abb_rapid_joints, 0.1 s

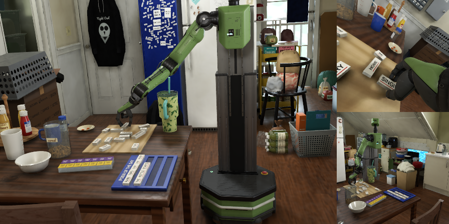R joints 14 39 55 -68 83, 416 -609 27, -1 -2 -100, -4 -100 2, 33, tips 14 23 125, 24 71 125, 6 71 125, -10 40 66. Torso joints 764. Base. Camera 2264 78 653, -93 -22 -28, -21 98 -7
MoveAbsJ [13.9,39.1,55.3,-68.1,82.7], vmax, fine, tool0;
g_MoveTo 33.1;
Set_thumb [14.4,22.6,124.8];
Set_index [24.0,70.7,125.4];
Set_middle [6.4,70.9,125.4];
Set_ring [-10.0,40.0,65.8];
Set_torso [763.7];
Set_base [0.0,0.0,0.0];

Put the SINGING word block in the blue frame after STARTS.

MoveAbsJ [13.9,39.1,55.3,-68.2,82.7], vmax, fine, tool0;
g_MoveTo 24.8;
Set_thumb [15.4,29.6,124.8];
Set_index [24.0,65.7,125.4];
Set_middle [6.5,65.8,125.4];
Set_ring [-10.0,40.1,65.4];
Set_base [-0.1,0.0,0.0];
